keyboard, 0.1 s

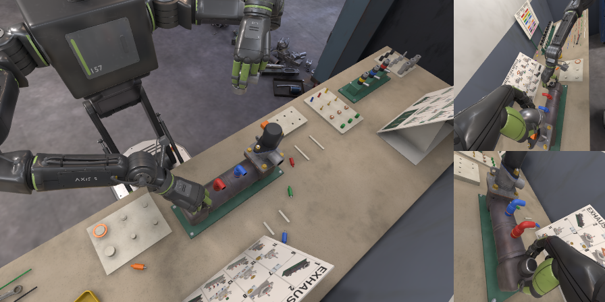R -60 703 257, -1 100 0, 99 1 -16, 50, tips 15 14 124, 24 79 125, 6 79 125, -10 40 67, -21 39 59. L 60 419 475, 0 100 0, 16 0 99, 24, tips 15 -27 124, 24 -65 125, 7 -66 126, -10 -43 55, -22 -42 50. Base. Camera 821, 5 85 53, 100 -6 0

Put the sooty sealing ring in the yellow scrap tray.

R> f3 L> x15
